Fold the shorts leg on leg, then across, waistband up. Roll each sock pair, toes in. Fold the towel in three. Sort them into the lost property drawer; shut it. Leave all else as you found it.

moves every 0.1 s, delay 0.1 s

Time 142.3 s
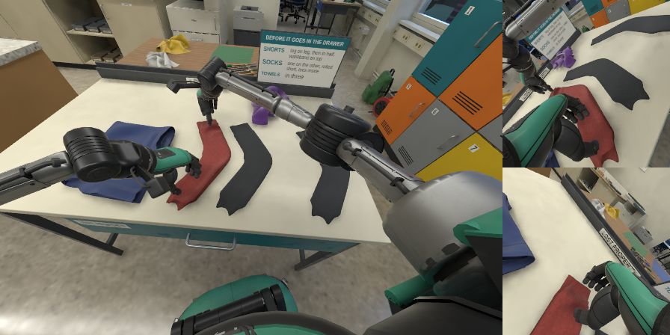C553 R463597381500600500457500590048t515515624i521578625m504578625r487578622l473580609e543552309 L463598308500600500450500413048t516485624i521421625m504422625r487421621l472419609e387551231 E483541

R500496500
hold
hold
hold
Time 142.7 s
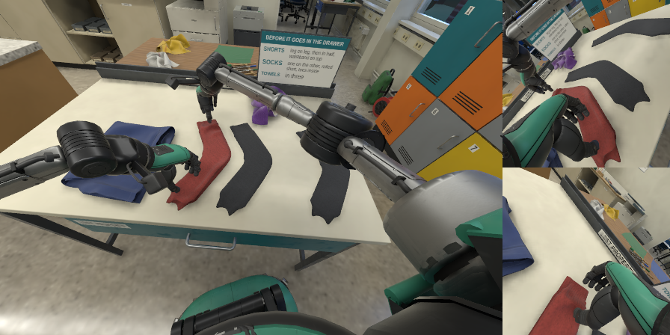C553 R463596381500600500457500590048t515515624i521578625m504578625r487579622l473581609e543551309 L463596308500600500450500413048t516485624i521421625m504422625r487421621l472419609e387551231 E483541

R506499498t500503500i500497500m500498500r500497500l500498500 L506498500t499497500i500502500m500502500r500503500l500503500e502497506
R512497497t500505500m500499500l500497500 L512497499t500495499m500501500
R520496497t501515498i500492499m500496499e524500503 L520495499t501484498i500508500m500504500
R526494496t500502500i500498500m500499500e530499502 L526494499t500499500i500501500m499500500
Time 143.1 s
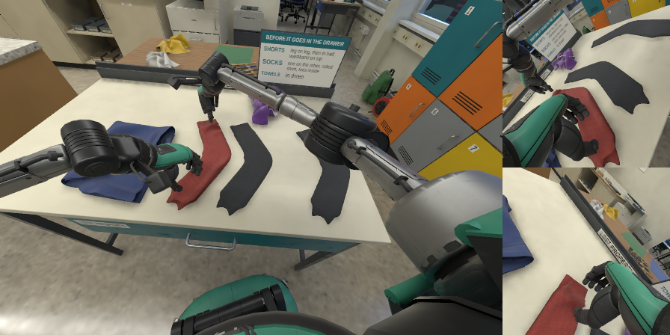C553 R466595381500600500457500590042t516519624i521575625m504577625r487576622l473578609e549552310 L466595308500600500450500413042t515481624i521423625m504423625r487424621l472422609e388550235 E483541

R532494495t499497500i500502500m500499500 L532494499499500501500t500490498i500506499m500504499
R536495494t499493501 L536495498t499507501i500498500m500500501
R538496495i500502500 L538496498m500500501
R538496495 L538496498
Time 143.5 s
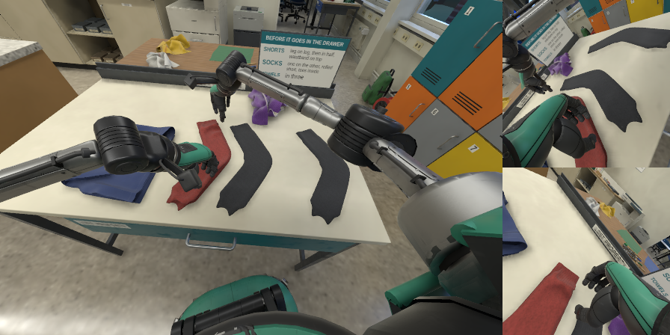C553 R480594379500600500457500590042t515519624i521575625m504576625r487576622l473578609e564553310 L480594308500600499450499413035t515476624i521427625m504425625r487424621l472422609e395552246 E483541

R537497496500499500500 L537497498
R538499496 L537498498
R538499498 L537499498e527502524
R537500498 L538500498e528501523
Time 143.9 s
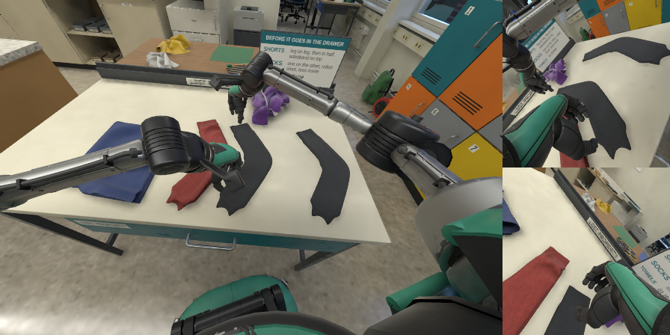C553 R493593378500600501456499590042t515518624i521575625m504576625r487576622l473578609e575554308 L493593308500600499450499413041t515481624i521425625m504425626r487424621l472422609e403554254 E483541

R537501499 L538502498
R538502499 L537503498
R538503499e527495488 L537504497
R537505499 L537505497
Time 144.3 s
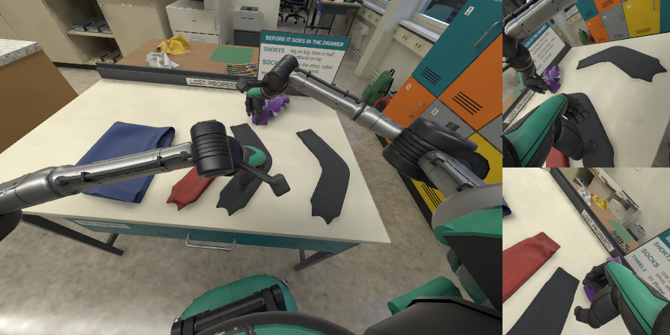C553 R511593378500600501456499590042t515518624i521575625m504576625r487576622l473578609e590553302 L511594307500600499450499413041t515481624i521425625m504425626r487424621l472422609e418556265 E483541

R537507499 L537507497
R537508498 L537508497
R534507499 L534508497
R529507500 L529507497501500500500e526501508
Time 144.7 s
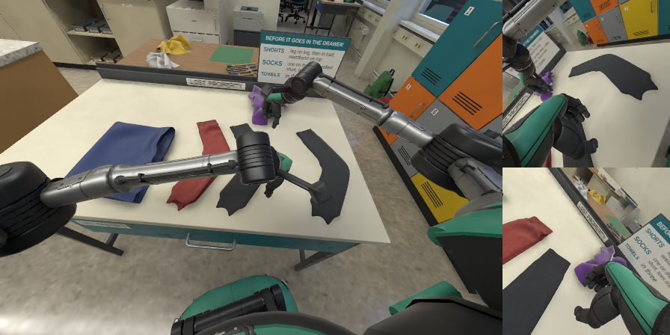C553 R526597378500600500456499590042t515518624i521575625m504576625r487576622l473578609e600552296 L526597307500600499450499413041t515481624i521425625m504425626r487424621l472422609e432558270 E483541

R522506499 L522505498
R516504499 L515504499
R508501500 L508502499
hold
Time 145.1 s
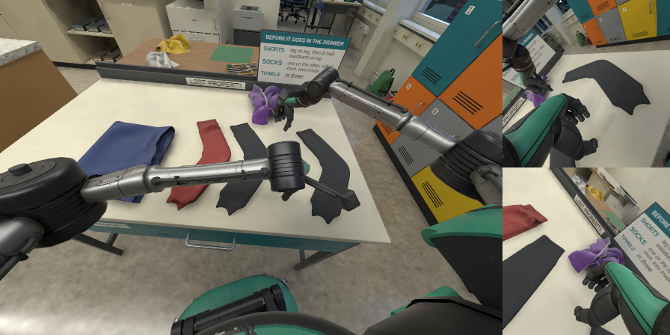C553 R535598378500600500456500590042t515518624i521575625m504576625r487576622l473578609e604551293 L534599306499600500450499413041t515481624i521425625m504425626r487424621l472422609e438558272 E483541

hold
hold
hold
B500499500
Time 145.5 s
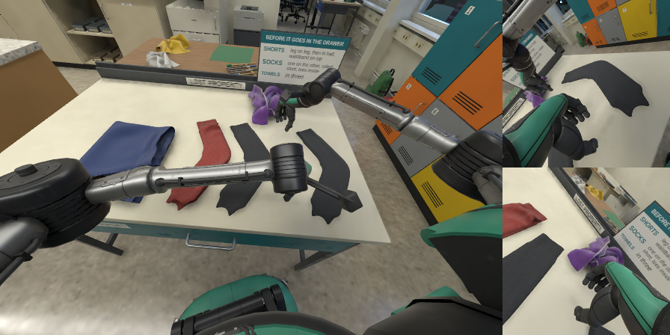C553 R535599378500600500456500590042t515518624i521575625m504576625r487576622l473578609e604551293 L535599306500600500450500413041t515481624i521425625m504425626r487424621l472422609e438558272 E483541

B498494500
B494485500
B490474500
B487465500
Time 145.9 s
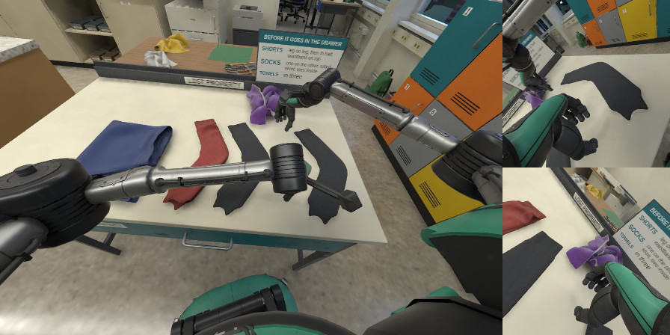C553 R535598378500600500456500590042t515518624i521575625m504576625r487576622l473578609e605551293 L535599306500600500450500413041t515481624i521425625m504425626r487424621l472422609e439558272 E483541

B485460501
B485459501
B486462500
B488468500
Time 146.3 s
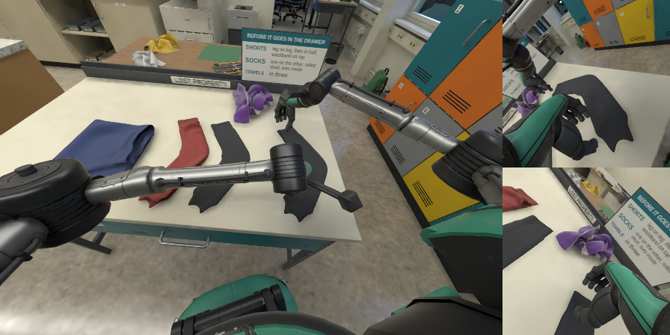C553 R535599378500600500456500590042t515518624i521575625m504576625r487576622l473578609e603551293 L535599306499600500450500413041t515481624i521425625m504425626r487424621l472422609e438558272 E483541

B491477500
L498499500 B495487500
hold
hold
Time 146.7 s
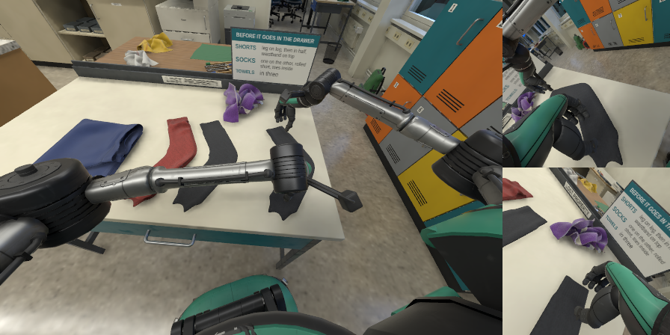C553 R535599378499600500456499590042t515518624i521575625m504576625r487576622l473578609e603551293 L535599306499600500450499413041t515481624i521425625m504425626r487424621l472422609e437558272 E483541

hold
hold
hold
hold
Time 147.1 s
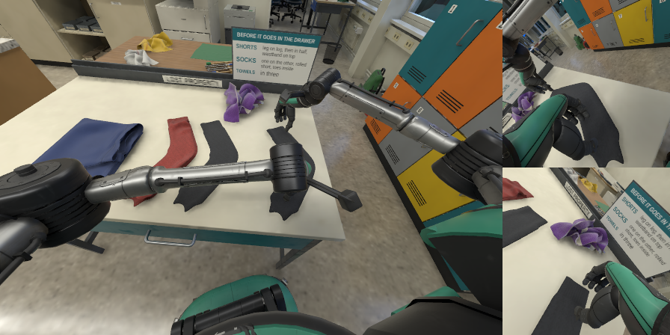C553 R535599378500600500456500590042t515518624i521575625m504576625r487576622l473578609e603551293 L535599306500600500450500413041t515481624i521425625m504425626r487424621l472422609e438558272 E483541

hold
R499501500 L499501499
R499503500 L499503499
R499506501 L499506498
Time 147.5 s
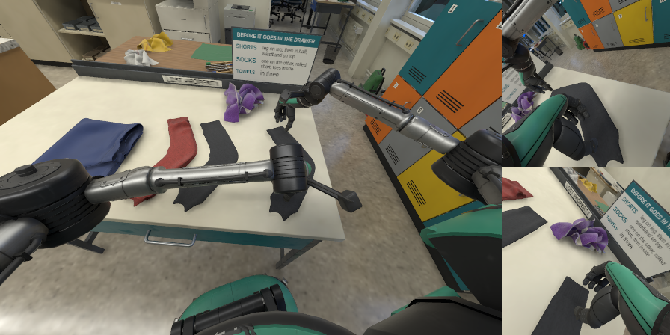C553 R535599378500600500456500590042t515518624i521575625m504576625r487576622l473578609e604551293 L535599306500600500450500413041t515481624i521425625m504425626r487424621l472422609e438558272 E483541

R498509501 L498508498
R498511501 L498510497
R498511502 L498511497
R498510502 L498511498
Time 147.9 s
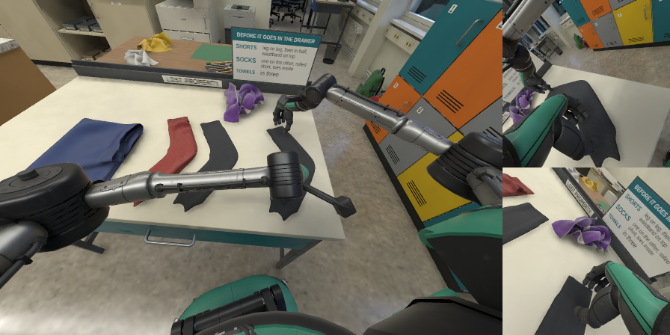C553 R534603379500600500456500590042t515518624i521575625m504576625r487576622l473578609e602553294 L534603305500600500450500413041t515481624i521425625m504425626r487424621l472422609e437560271 E483541

R498510501 L497509498
R498508500 L498507499500501500500
R499505500 L499505499
hold
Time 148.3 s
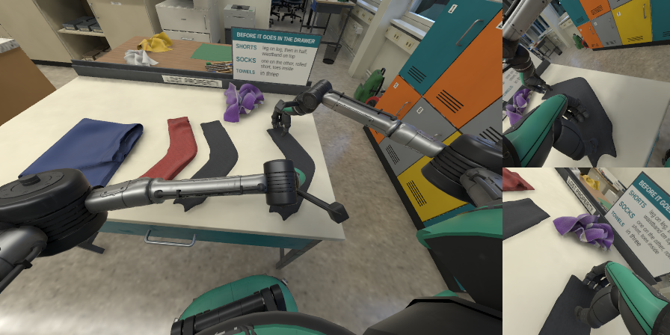C553 R533607379500600500456500590042t515518624i521575625m504576625r487576622l473578609e601554294 L533607305500600500450500414041t515481624i521425625m504425626r487424621l472422609e436562270 E483541

R500500500 L500500499
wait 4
R500499500
hold
hold
R500499500
hold
hold
R500500500 L500500500
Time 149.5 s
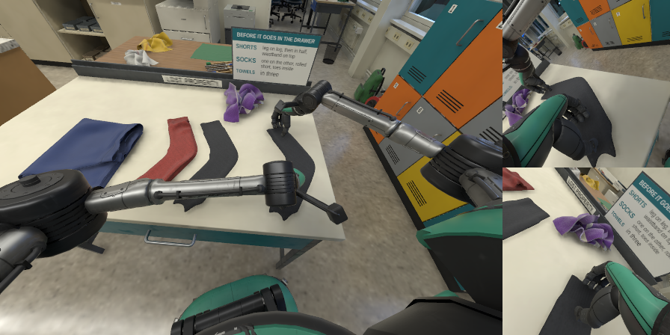C553 R533607379500600500456500590042t515518624i521575625m504576625r487576622l473578609e601554294 L533607304500600500450500414041t515481624i521425625m504425626r487424621l472422609e436562270 E483541

R500502500 L500502500
R500503500 L500503500
R500503499 L500503499
R500503499 L500503499
R500503500 L500504500
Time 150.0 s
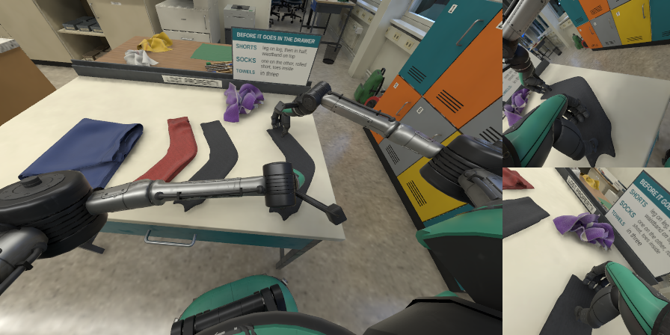C553 R533608379500600500456500590042t515518624i521575625m504576625r487576622l473578609e601555294 L533608304500600500450500414041t515481624i521425625m504425626r487424621l472422609e436563269 E483541

R500503500 L499504500
R500504500 L499504500
Lm500499500
R501504500m500500501
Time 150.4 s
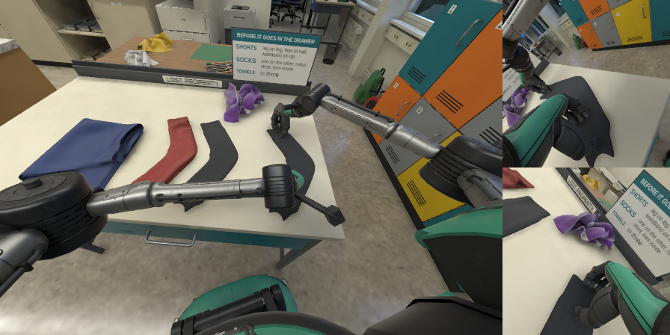C553 R533608380500600501456499590042t515518624i521575625m504575625r487576622l473578609e601555295 L533609305500600500450500414041t515481624i521425625m504425625r487424621l472422609e436563270 E483541

Lt500501500
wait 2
R501504499t500505500i500496500m500495500r500494500l500496500 L500503501t500496500i500504500m500504500r500505500l500505500
R501505498
R501504498i500496500m500495500r500494500l500496500 L501503502t500495500i500504500m500504500r500505500l500505500
R501504498t500504500i500496500m500496500r500494500l500496500 L501503503t500496500i500504500m500504500r500504500l500505500
